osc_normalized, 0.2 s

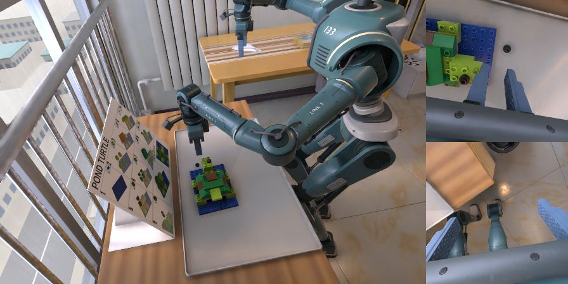R 420 -220 255, 0 0 -100, 0 -100 0, 110. L 518 290 100, -1 0 -100, 33 -94 0, 23. Base. Camera 286 943 700, 20 -74 -64, -98 -19 -8

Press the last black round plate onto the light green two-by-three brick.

[0.000, 0.000, 0.000, 0.000, 0.000, 0.000, -1.00, 0.072, -0.046, -0.181, -0.005, -0.005, -0.073, 0.58, 0.000, 0.000, 0.000]
